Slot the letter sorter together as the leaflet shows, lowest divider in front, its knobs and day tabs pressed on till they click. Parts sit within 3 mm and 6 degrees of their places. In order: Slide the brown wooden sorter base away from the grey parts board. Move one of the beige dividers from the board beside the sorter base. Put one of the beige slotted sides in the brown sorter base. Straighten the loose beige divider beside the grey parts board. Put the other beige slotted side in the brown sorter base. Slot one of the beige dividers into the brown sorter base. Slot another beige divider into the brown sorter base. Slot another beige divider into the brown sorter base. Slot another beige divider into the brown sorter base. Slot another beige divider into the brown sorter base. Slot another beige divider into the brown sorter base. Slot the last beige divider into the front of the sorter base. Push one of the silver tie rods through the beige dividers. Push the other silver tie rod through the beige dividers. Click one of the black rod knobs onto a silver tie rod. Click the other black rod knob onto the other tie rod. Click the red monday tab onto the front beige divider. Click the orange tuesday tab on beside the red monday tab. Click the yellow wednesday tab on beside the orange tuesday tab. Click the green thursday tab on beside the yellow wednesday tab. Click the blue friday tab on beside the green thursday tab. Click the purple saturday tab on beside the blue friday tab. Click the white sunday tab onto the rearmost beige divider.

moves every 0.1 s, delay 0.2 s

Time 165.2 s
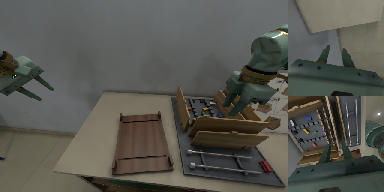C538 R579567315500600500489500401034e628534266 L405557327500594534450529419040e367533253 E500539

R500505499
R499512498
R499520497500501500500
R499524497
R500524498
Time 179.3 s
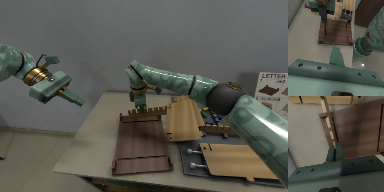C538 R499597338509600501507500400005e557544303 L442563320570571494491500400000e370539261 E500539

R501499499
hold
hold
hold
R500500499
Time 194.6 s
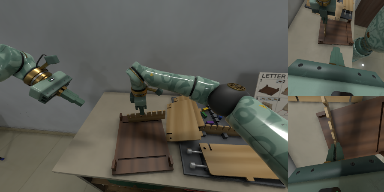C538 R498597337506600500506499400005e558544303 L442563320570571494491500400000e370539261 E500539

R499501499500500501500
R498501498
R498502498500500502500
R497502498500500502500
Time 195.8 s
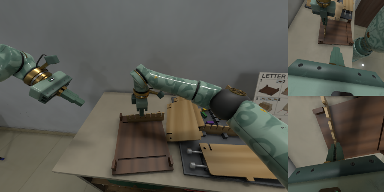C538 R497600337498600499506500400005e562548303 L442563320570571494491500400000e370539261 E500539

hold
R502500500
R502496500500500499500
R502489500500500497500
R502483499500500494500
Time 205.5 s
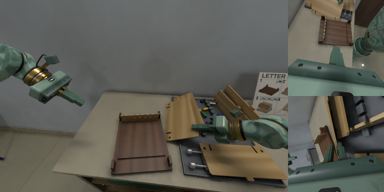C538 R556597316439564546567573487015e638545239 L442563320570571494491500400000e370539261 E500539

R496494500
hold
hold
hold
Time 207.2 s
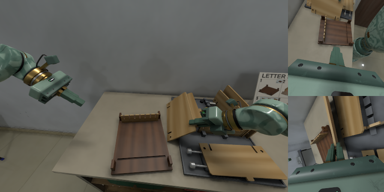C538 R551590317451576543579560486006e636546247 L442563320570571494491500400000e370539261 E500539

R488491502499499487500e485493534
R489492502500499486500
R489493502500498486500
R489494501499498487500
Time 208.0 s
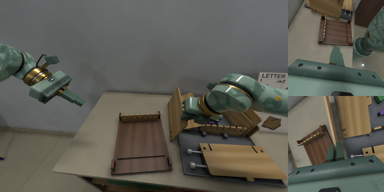C538 R542584319482591537596524488006e622541274 L442563320570571494491500400000e370539261 E500539

R489497501500499488500
R490498501500499489500
R492498500500499491500
R495498500
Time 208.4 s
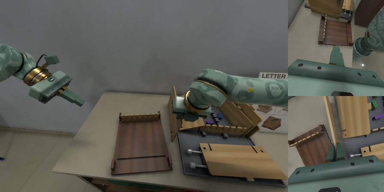C538 R537583320499593535599506489006e610534285 L442563320570571494491500400000e370539261 E500539

hold
hold
R500499499501500500500
hold
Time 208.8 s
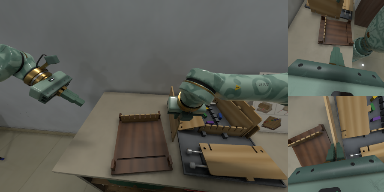C538 R536583320504594535599500490006e605531289 L442563320570571494491500400000e370539261 E500539

R500499500
hold
hold
hold
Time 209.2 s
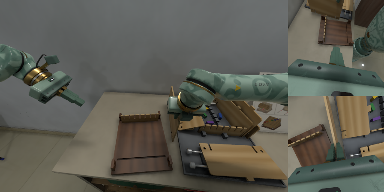C538 R536583320504593535599500490006e605531289 L442563320570571494491500400000e370539261 E500539

hold
R501501499
R501502500501500501500
R500503500
R500499499501500500500
R500499499
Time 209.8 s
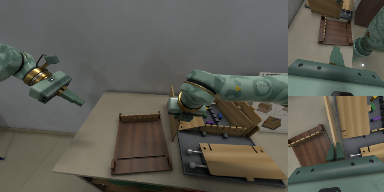C538 R536584320503594535599500490006e605532289 L442563320570571494491500400000e370539261 E500539

hold
hold
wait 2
R500499500500500500510
R500499500500500500507
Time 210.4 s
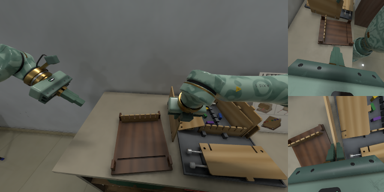C538 R536584320504593536599500490006e605532289 L442563320570571494491500400000e370539261 E500539

hold
hold
hold
hold
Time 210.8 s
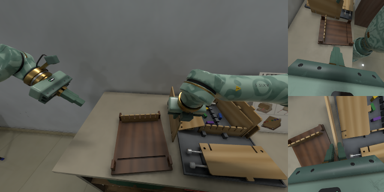C538 R536583320504593535599500490013e605532289 L442563320570571494491500400000e370539261 E500539

hold
hold
hold
hold
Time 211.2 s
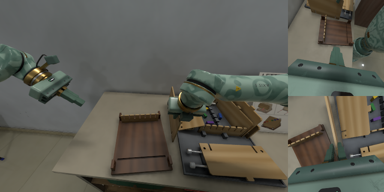C538 R536583320504593536599500490013e605531289 L442563320570571494491500400000e370539261 E500539

hold
R500500500500500501519
hold
R500500499500500500500
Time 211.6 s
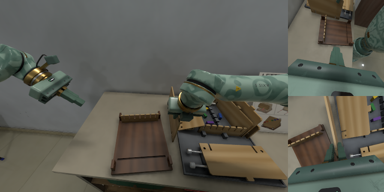C538 R536583320504593536600500490014e605531289 L442563320570571494491500400000e370539261 E500539

hold
R500499499
R500494500
R500489499
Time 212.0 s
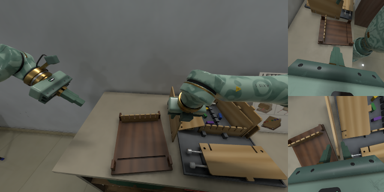C538 R536584320503593535600500490032e605532289 L442563320570571494491500400000e370539261 E500539

R500483499
R500479499
R500476500
R501474500
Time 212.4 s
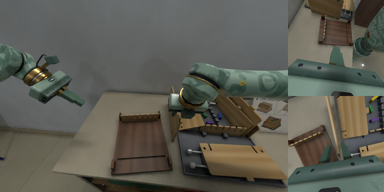C538 R536579320503593536600501490032e605529289 L442563320570571494491500400000e370539261 E500539

R505475502500500502500
R512478506499501505500
R521491512499501509500
R528506516499500513500
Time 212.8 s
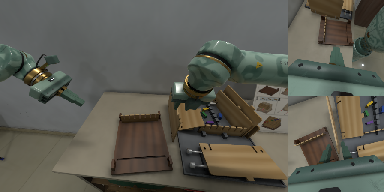C538 R537568321501594535599502490032e606524287 L442563320571571494491500400000e370539261 E500539

R532515519500501515500
R533516519500501515500
R533517519501501515500
R533517520501501515500
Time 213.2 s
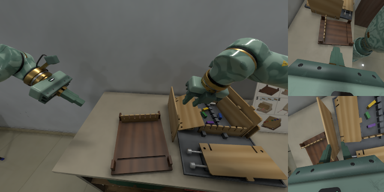C538 R549571328485593534597520489032e618531278 L442563320570571494491500400000e370540261 E500539

R534517520501502515500
R533516520501502515500
R533517520502502515500
R532518519502502514500
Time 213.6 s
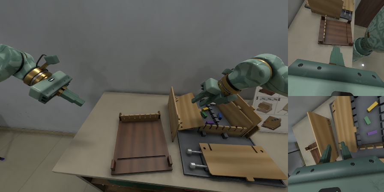C538 R563578336466587535590541487032e628540265 L442563320570571494491500400000e370539261 E500539

R531519518502502513500
R528520517503502512500
R519519512502502509500
R510516506501501505500
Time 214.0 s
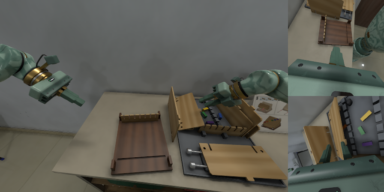C538 R576586344450578538580558486032e632546257 L442563320570571494491500400000e370540261 E500539

R503509501
R501503500
hold
hold
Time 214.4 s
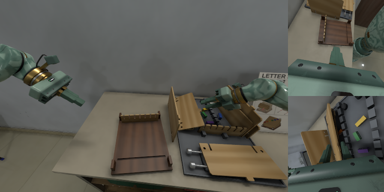C538 R580592347446574540576563486032e632549256 L442563320570571494491500400000e370539261 E500539

hold
hold
R497503501
R494507504
R492510506501500499500
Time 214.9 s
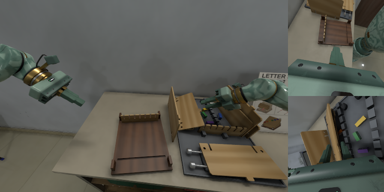C538 R580592347446574540576563486032e632549256 L442563320570571494491500400000e370540261 E500539

R492510506
R492510505
R493510505
R493510505
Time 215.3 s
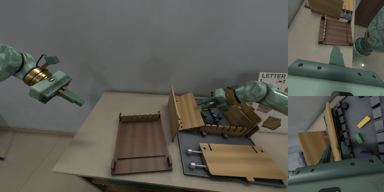C538 R577596349447574541577563487032e631551258 L442563320570571494491500400000e370539261 E500539

R493509505500501500483
R492506504
R492502503
R493497502
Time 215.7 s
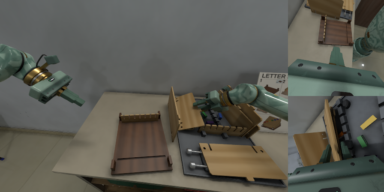C538 R573600352447574541577563486032e628553262 L442563320570571494491500400000e370539261 E500539

R493494501
R494493501
R494493500
R494492500
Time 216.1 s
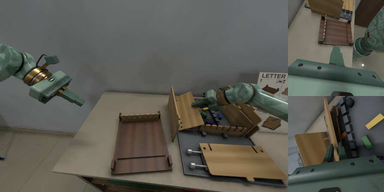C538 R571599352447574541577563486015e628553263 L442563320570571494491500400000e370539261 E500539

R494492501
R494493501
R494493501
R494493500
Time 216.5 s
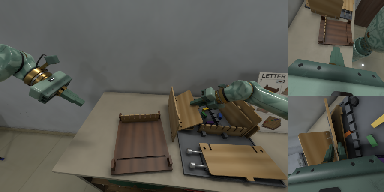C538 R569596353447574541577563486015e627552264 L442563320570571494491500400000e370540261 E500539

R495494500
hold
hold
R500499500500500500485
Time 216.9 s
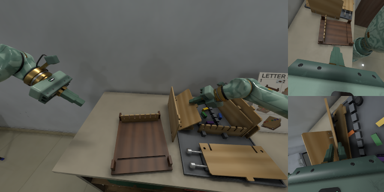C538 R566594353447574541577563486015e627552265 L442563320570571494491500400000e370540261 E500539

hold
hold
R500500499
hold
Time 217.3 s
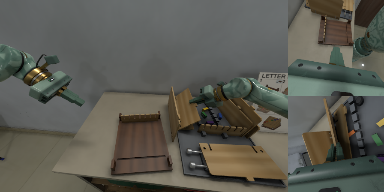C538 R566594353447574541577563486006e627552266 L442563320570571494491500400000e370539261 E500539

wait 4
R500501499
hold
hold
hold
R497496500499499496500
R494492500499499493500
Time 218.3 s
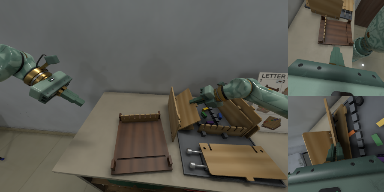C538 R566594353447574542576563487005e627552265 L442563320570571494491500400000e370539261 E500539

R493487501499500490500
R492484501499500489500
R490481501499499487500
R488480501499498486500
